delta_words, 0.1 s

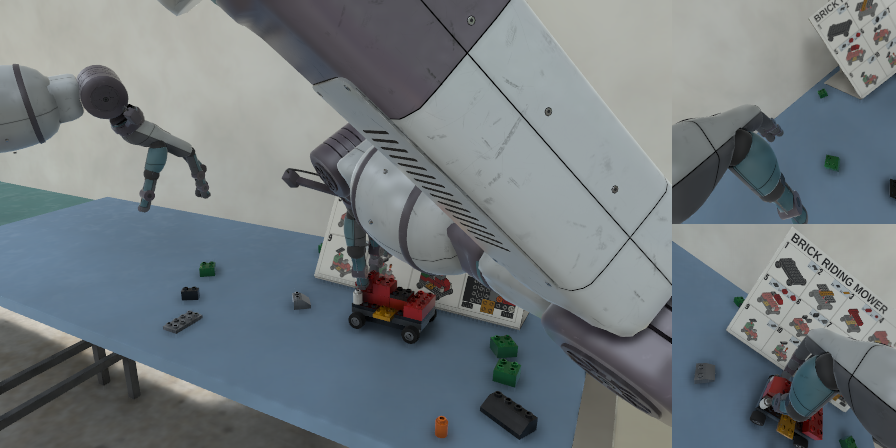R 54 360 814, 1 100 0, 48 0 88, 14, tips 23 34 153, 23 80 155, 9 56 79. L -344 283 1049, -1 100 0, -64 -1 -77, 119, tips 21 14 152, 30 -130 154, 6 -130 154. Base. Camera 447, 0 31 95, 100 1 0

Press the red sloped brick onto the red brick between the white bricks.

R right 0 tipaway 0 close 14t501519495i503481495m500499501 L right 0t500500500 B500500500
